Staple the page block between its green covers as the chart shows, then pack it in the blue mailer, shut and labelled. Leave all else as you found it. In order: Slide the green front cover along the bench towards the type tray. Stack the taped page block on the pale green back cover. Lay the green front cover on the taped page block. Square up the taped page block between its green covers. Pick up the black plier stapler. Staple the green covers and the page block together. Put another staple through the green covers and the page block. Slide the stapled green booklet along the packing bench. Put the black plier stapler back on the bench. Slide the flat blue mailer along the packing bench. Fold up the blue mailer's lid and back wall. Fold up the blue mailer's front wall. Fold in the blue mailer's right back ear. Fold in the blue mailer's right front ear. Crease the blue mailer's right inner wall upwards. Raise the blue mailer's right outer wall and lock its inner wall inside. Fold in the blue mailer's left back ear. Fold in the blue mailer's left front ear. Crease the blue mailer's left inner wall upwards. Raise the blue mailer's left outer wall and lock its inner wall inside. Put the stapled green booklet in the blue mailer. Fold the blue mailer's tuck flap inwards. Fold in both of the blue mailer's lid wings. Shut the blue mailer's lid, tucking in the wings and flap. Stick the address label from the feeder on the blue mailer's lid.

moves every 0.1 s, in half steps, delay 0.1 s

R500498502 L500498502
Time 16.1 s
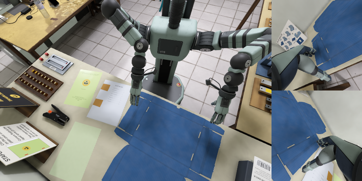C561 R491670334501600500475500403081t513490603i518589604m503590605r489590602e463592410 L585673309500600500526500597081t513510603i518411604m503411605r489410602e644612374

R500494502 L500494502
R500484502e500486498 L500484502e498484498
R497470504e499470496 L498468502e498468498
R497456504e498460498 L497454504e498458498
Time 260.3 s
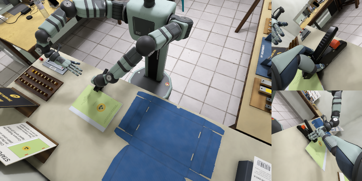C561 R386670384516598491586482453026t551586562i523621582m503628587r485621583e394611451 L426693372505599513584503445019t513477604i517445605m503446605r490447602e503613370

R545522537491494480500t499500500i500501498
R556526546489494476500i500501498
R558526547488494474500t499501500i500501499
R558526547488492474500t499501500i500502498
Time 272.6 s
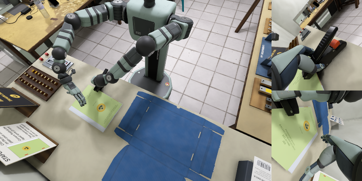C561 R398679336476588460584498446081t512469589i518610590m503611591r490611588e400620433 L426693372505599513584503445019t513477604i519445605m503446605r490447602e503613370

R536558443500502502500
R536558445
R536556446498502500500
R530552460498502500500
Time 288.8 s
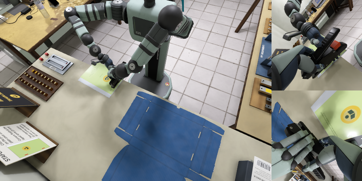C561 R463670376588499452498600495081t513489603i518590604m503589605r490590602e389625459 L458672368505599510583502444019t512477604i517445605m503446605r489447602e526582371

R502498500
hold
hold
Rt500508501i500499500m500497500r500496500
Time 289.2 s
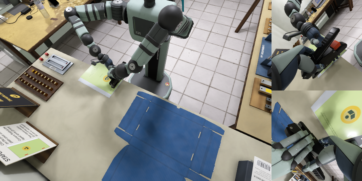C561 R463670376588499452498600495081t513489603i517590604m503589605r490590602e389625459 L458672368505599510583502444019t512477604i517445605m503446605r489447602e526582371

Rt500510501m500495500r500495500
Rr500495500
Rt499500500m500495500r500495500
Rm500495500r500495500
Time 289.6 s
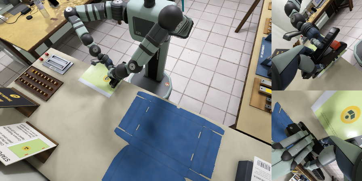C561 R463670376588499452498600495078t513497604i517589604m504585605r490585602e389625459 L458672368505599510583502444019t512477604i517445605m503446605r489446602e526582371

Rm500495500r500495500
Rt500503501m500501500r500499500 Lt503471488
Rt500517502i500494502m500498500r500498500
Rt500530501i500487503m500494500r500496501
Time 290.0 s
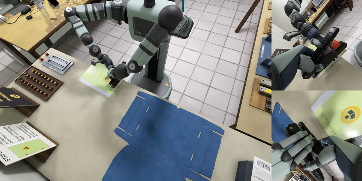C561 R463670376588499452498600495079t513494604i517588605m503582605r490583602e389625459 L458672368505599510583502444019t512477604i517445605m503446605r489446602e526582371

Rt501537498i500482504m500490500r500494501
Rt501530498i500482503m500489500r500492501
Rt501527496i500482502m500487499
Rr500493500
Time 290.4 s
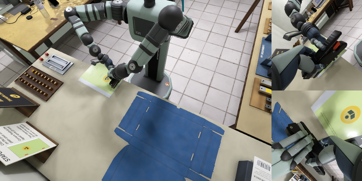C561 R463670376588499452498600495062t513506606i517581606m503579606r490580602e389625459 L458672368505599510583502444019t512477604i517445605m503446605r489446602e526582371

hold
Ri500488501r500493500
hold
hold
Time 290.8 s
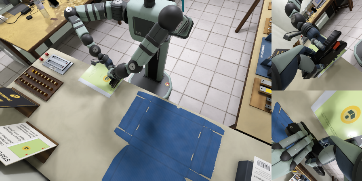C561 R463670376588499452498600495061t514505605i516579606m503578605r489579602e389625459 L458672368505599510583502444019t512477604i517445605m503446605r489446602e526582371

hold
Lt502484496i500509498m500504499r500502500
Lt501500500i500501500m500501500r500501500
Lt500501500i500499500m500499500r500499500
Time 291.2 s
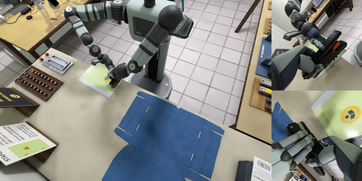C561 R463670376588499452498600495061t514505605i516579606m503578605r489579602e389625459 L458672368505599510583502444021t512479605i517445605m503446605r489446602e526582371

hold
Rt499528496i501489502r501493500 L504500501i500499500m500498500r500498500
Lt500500499i500499500r500498500
Lt500504500i500495500m500495500r500495500
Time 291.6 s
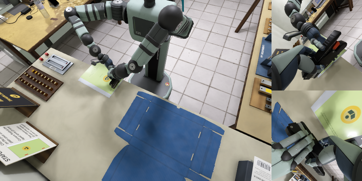C561 R463670376588499452498600495062t514505605i517580607m503578605r489579602e389625459 L458672368505599510583502445024t512480605i517443605m503444605r489445602e526582371

Lt501508500i500491500m500492500r500491500
Lt501511500i500488500m500489500r500490500
Rt498528496 Lt501509500i500489500m500490500r500489500
Li500494500
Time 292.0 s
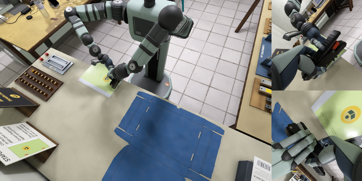C561 R463670376588499452498600495062t514505605i517581607m503578605r490579602e389625459 L459672368505599510583502445043t512489604i517433605m503434605r489435602e526582371

Lt500502500i500498500
hold
hold
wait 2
L502464502
